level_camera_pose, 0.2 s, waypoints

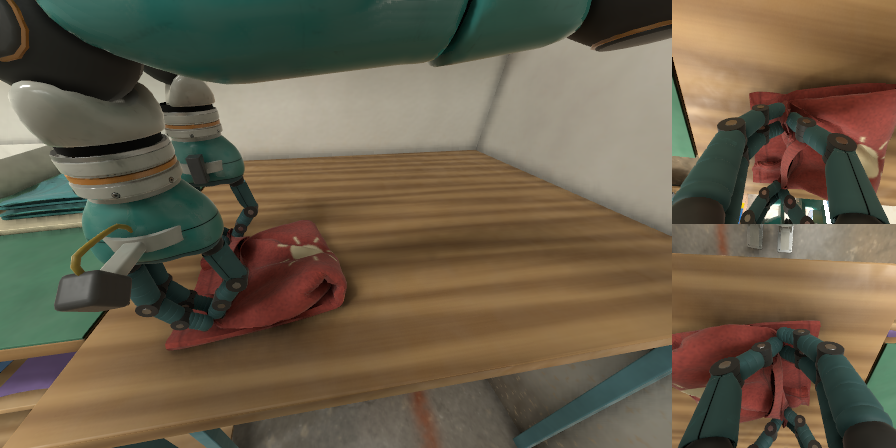R -142 214 148, 0 100 0, -97 0 -24, 0, tips 0 -10 145, 12 0 146, -12 1 146. L -169 212 285, 0 100 -1, 97 0 23, 0, tips 0 11 146, 12 -7 147, -12 -6 147. Base. Head -6 34. Camera 256, 0 57 82, 100 0 0
R465554287500600500403500476000t500500500i500500500m500500500 L458553321500600499597500523000t500500500i500500500m500500500 B500500500 E500500

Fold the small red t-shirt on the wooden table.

R464554287503600501403503476000t500526485i500479487m500480489 L457554321502600500597498523000t500470482i500523487m500521488
